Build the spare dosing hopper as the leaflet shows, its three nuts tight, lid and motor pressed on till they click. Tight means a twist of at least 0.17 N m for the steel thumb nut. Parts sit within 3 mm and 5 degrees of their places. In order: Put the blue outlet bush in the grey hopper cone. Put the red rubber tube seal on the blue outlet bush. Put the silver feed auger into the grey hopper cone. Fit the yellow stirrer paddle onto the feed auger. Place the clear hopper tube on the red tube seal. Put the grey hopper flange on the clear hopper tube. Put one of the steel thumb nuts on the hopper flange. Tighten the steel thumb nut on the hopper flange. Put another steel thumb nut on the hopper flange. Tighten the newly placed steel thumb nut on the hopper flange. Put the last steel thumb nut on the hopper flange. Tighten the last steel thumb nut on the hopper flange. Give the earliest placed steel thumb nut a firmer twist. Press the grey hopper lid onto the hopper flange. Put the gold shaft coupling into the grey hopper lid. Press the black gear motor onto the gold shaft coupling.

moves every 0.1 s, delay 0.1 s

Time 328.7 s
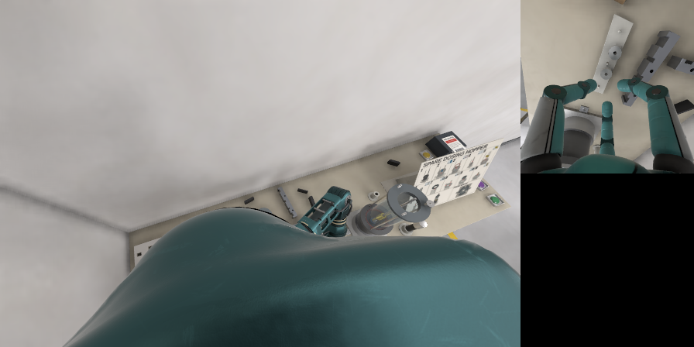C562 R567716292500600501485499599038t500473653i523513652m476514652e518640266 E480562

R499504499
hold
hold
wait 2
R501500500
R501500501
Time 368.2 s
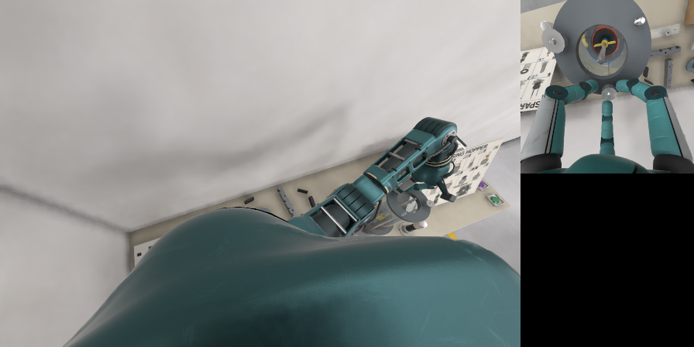C562 R616650317500600500404500530033t500475652i521512652m478513652e549613285 E480562

R500500500500475500500
hold
R500500500500499500500
hold
hold
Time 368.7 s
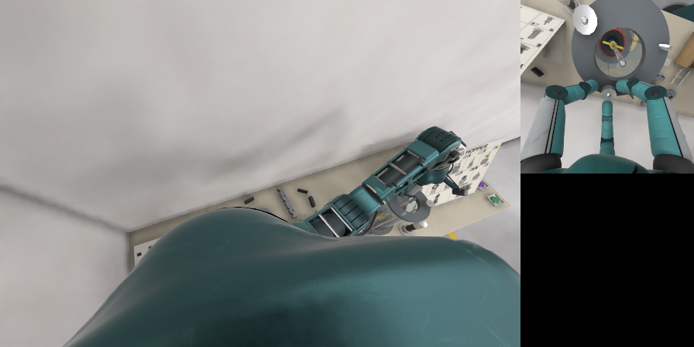C562 R616650317500600500400500492033t500475652i521512652m478513652e548617281 E480562

Rt500502500i499499500m501499500
Rt500504500i497498500m503498500
Rt500504500
Rt500504500i497498500m503498500
Rt500504500i497498500m504498500
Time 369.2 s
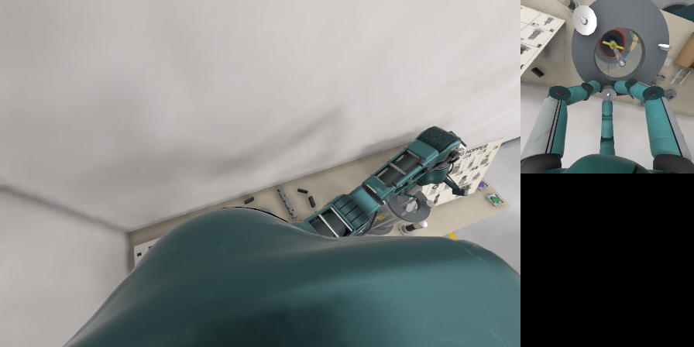C562 R616650317500600500400500493027t500479652i519511652m481511652e548617281 E480562

Rt500504500i497498500
Rt500504500i501500500m499500500
Rt500504500
Rt500503499i494497498m506497498
Rt500514492i479488489m521488489
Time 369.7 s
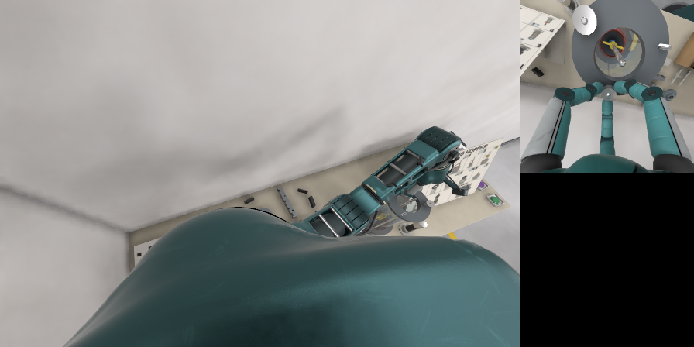C562 R616650317500600500400500493023t500484653i518511652m481511652e548617281 E480562

Rt500525484i468481477m533481477
Rt500528481i464479471m536479471
hold
Rt500526483m536479471
Ri466480472
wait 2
R499499500500514500500
